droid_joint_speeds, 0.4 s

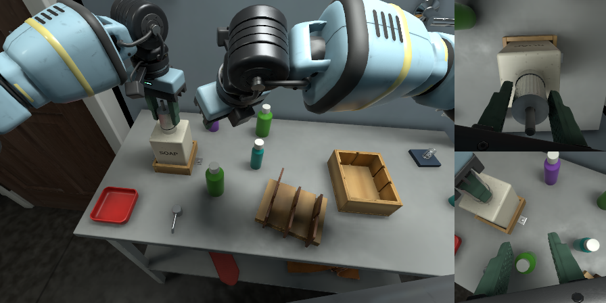R joints 118 28 -84 111 -113 82 61, 534 -42 218, 46 19 -87, 39 -92 1, 43. L joints 115 12 -82 63 -96 96 -159, 616 78 166, 0 0 -100, 49 87 0, 42. Torso joints 403. Base. Head -8 50. Camera 192 -11 523, 64 -9 -77, -14 -99 0

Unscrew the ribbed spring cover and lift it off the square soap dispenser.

[0.00, 0.00, 0.00, 0.00, 0.00, 0.00, 0.00, 0.61, -0.03, 0.01, 0.05, 0.01, -0.03, 0.01, 1.68, 1.00, 0.000, 0.000, 0.000, 0.000, 0.00, 0.00]
